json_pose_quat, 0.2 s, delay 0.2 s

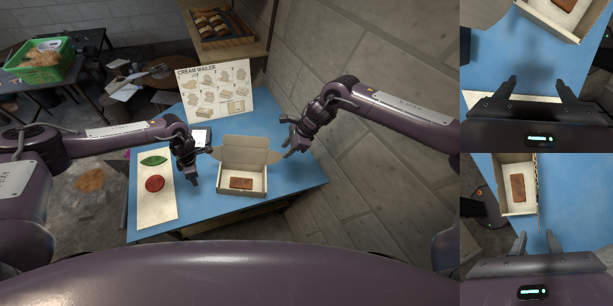R 510 -220 214, 2 24 -97, 99 -11 -1, 40. L 459 157 104, 1 0 -100, -96 -29 -1, 84. Base. Head 0 56. Camera 128 -1 764, 56 0 -83, 0 -100 0
{"right": {"position": [0.510, -0.220, 0.214], "rotation": [0.083, -0.738, -0.664, -0.088], "gripper": 0.040}, "left": {"position": [0.459, 0.157, 0.104], "rotation": [0.003, -0.802, 0.597, -0.002], "gripper": 0.084}, "base": [0.000, 0.000, 0.000], "head": [0.001, 0.976]}

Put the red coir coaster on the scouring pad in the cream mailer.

{"right": {"position": [0.510, -0.219, 0.214], "rotation": [0.082, -0.738, -0.664, -0.087]}, "left": {"position": [0.456, 0.253, 0.085], "rotation": [0.002, -0.903, 0.429, -0.001]}, "head": [-0.001, 0.976]}
